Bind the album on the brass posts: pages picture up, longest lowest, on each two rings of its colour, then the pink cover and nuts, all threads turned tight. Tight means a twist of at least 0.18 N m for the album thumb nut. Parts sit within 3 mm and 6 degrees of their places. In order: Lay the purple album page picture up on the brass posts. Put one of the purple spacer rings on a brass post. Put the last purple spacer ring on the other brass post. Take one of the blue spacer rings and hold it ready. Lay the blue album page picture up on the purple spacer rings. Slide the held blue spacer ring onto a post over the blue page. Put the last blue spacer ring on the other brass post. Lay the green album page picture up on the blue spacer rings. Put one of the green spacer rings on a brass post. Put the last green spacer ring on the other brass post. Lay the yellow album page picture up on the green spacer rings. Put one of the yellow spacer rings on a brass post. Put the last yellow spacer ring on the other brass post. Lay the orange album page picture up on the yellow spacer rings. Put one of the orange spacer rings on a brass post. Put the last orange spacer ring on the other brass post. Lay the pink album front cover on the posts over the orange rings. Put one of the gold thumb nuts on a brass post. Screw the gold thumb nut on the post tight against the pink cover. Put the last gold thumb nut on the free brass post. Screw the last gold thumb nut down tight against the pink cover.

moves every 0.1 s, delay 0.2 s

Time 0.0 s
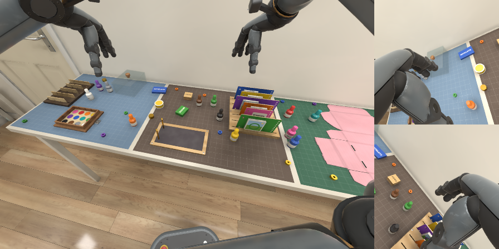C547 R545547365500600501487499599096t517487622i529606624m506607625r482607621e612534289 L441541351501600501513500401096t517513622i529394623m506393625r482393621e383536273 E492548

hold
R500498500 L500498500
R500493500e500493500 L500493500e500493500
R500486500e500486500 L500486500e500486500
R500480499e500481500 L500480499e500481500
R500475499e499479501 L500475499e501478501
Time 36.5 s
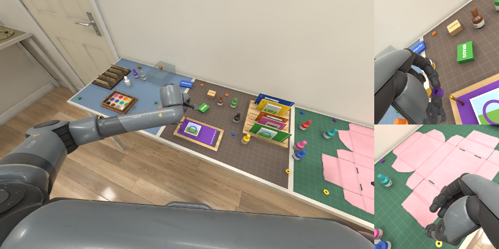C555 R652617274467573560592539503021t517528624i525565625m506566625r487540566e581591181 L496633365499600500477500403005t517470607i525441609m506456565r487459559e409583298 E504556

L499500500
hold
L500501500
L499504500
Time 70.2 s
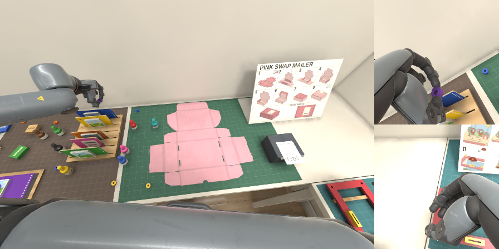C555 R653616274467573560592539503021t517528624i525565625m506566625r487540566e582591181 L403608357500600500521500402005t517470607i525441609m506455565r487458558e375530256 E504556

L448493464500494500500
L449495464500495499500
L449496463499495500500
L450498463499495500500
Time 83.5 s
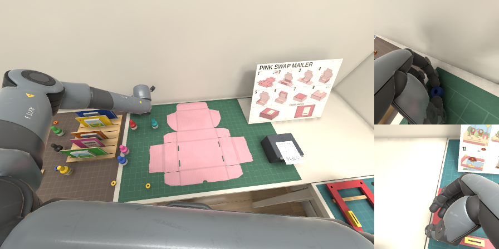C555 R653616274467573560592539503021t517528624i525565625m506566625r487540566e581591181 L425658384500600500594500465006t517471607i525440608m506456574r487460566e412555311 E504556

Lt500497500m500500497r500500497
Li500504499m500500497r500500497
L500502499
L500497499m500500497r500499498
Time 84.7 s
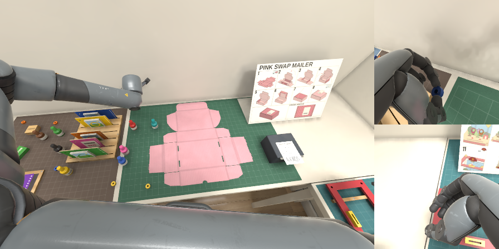C555 R652616274467573560592539503021t517528624i525565625m506566625r487540566e581590181 L423637377500600501587501450005t517470607i525440609m506455565r487458558e401540305 E504556

L482479452499532499500
L487483462500526499500
L491489473500519499500
L495495486499510500500
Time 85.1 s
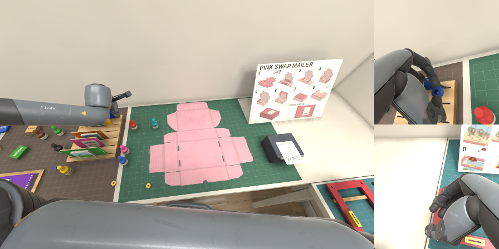C555 R653616274467573560592539503021t517528624i525565625m506566625r487540566e582591181 L415626357500600500555500417005t517470607i525440609m506455565r487458558e382530279 E504556

R500500500 L498499496
hold
R500500501
hold
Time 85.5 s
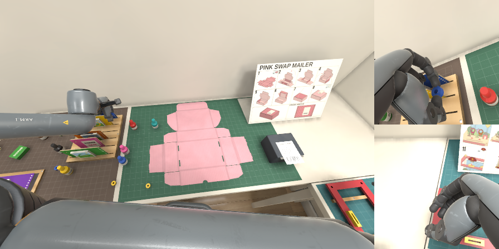C555 R653616274467573560592539503021t517528624i525565625m506566625r487540566e581590181 L413624351500600500544500410005t517470607i525440609m506455565r487458558e377528267 E504556

B499500504
B497500511
B494500520
B492500528
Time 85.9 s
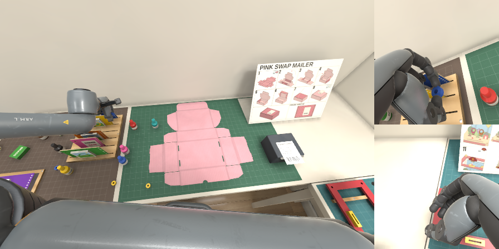C555 R653616274467573560592539503021t517528624i525565625m506566625r487540566e581590181 L413624351500600500544500410005t517470607i525440609m506455565r487458558e378528267 E504556

L498499498 B490500535
R499500500 B487500542
B485499548
R500500500 L500500499 B483499554
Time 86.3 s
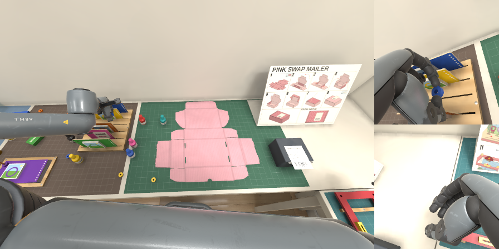C555 R653616274467573560592539503021t517528624i525565625m506566625r487540566e581590180 L412624351500600500544500410005t517470607i525440609m506455565r487458558e378528269 E504556

B482499560
R500500500 B480499565
B479499570
B478498574
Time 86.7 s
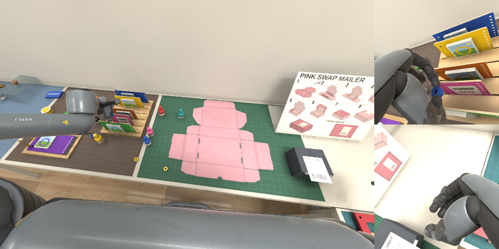C555 R652616274467573560592539503021t517528624i525565625m506566625r487540566e581591180 L412624351500600500544500410005t517470607i525440609m506455565r487458558e379528270 E504556

R500500500 L500500499 B476498578
B475498581
B475498582
B474498584
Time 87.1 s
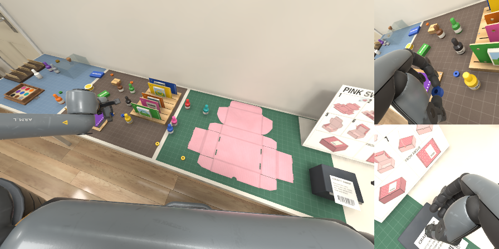C555 R652616274467573560592539503021t517528624i525565625m506566625r487540566e581591180 L412624351500600500544500410005t517470607i525440609m506455565r487458558e379528271 E504556

L500500500 B474498585
R500500500 B474498584
B475498583
B475498581
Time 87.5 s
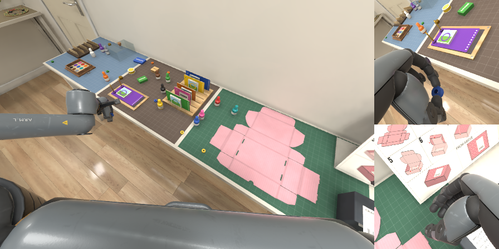C555 R652616274467573560592539503021t517528624i525565625m506566625r487540566e581591180 L412624351500600500544500410005t517470607i525440609m506455565r487458558e379528271 E504556

B475498580
B476498577
B478498573
B479498568
